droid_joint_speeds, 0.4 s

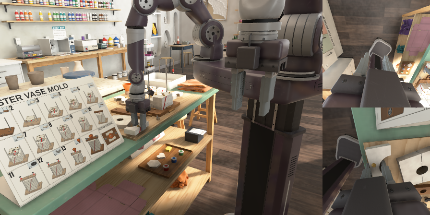R joints 17 34 49 94 4 3 -56, 350 -275 896, 0 0 -100, 58 -82 0, 30. L joints 20 -3 30 112 0 42 0, 340 289 1155, -1 -1 -100, 35 -94 0, 42. Torso joints 849. Base. Camera 689 580 1307, -44 -83 -34, -88 48 -3

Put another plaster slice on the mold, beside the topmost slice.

[0.00, -0.17, -0.06, 0.14, -0.07, 0.09, 0.07, 0.78, 0.00, 0.01, 0.00, -0.01, 0.00, 0.00, 0.01, 0.55, 0.000, 0.000, 0.000, 0.000]
